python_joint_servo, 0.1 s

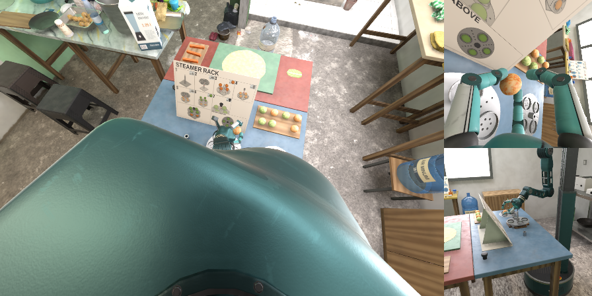R joints -46 -16 124 -2 -61 94, 401 183 118, 84 -9 -53, 17 -89 43, 40, tips 0 -29 152, 22 13 150, -26 15 152. Torso joints 725. Base. Head 37 70. Camera 73 33 793, 28 21 -94, 61 -80 0
arm.servo_j([-0.796, -0.284, 2.169, -0.038, -1.061, 1.637])
arm.gripper.move(0.040)
arm.move_thumb(0.000, -0.029, 0.152)
arm.move_index(0.022, 0.013, 0.150)
arm.move_middle(-0.026, 0.015, 0.152)
torso.move(0.725)
base.move(0.000, 0.000, 0.000)
head.move(0.651, 1.217)

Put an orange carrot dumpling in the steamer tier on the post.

arm.servo_j([-0.908, -0.335, 2.124, -0.032, -0.968, 1.632])
arm.gripper.move(0.025)
arm.move_thumb(0.000, -0.026, 0.151)
arm.move_middle(-0.022, 0.013, 0.151)
